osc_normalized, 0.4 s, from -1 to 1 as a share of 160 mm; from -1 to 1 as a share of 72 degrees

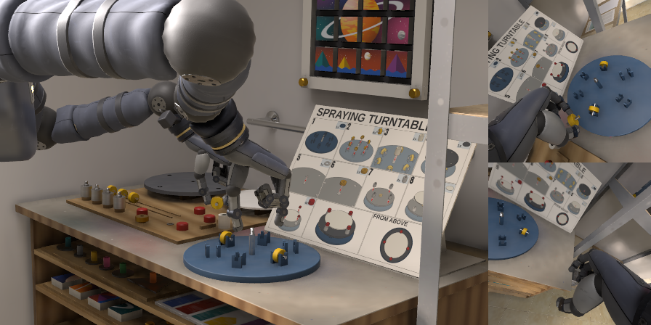R 451 -160 151, 0 0 -100, 99 14 0, 36, tips 15 12 124, 15 81 125, 6 44 74, -10 40 66, -21 39 60. L 493 214 98, 0 1 -100, -92 39 0, 11, tips 15 -30 124, 16 -65 125, 7 -45 63, -10 -42 56, -22 -42 51. Base. Camera 61 -1266 461, 31 93 -18, 95 -31 1

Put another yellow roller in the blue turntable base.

[0.000, 0.000, 0.000, 0.000, 0.000, 0.000, 0.25, 0.000, 0.000, 0.000, 0.000, 0.000, 0.000, 0.000, 0.000, 0.000, 0.000, 0.000, 0.000, 0.000, 0.000, 0.000, -0.031, -0.580, -0.004, 0.001, -0.003, -0.147, 1.00, 0.000, 0.000, 0.000, 0.000, 0.000, 0.000, 0.000, 0.000, 0.000, 0.000, 0.000, 0.000, 0.000, 0.000, 0.000, 0.000, 0.000, 0.000]
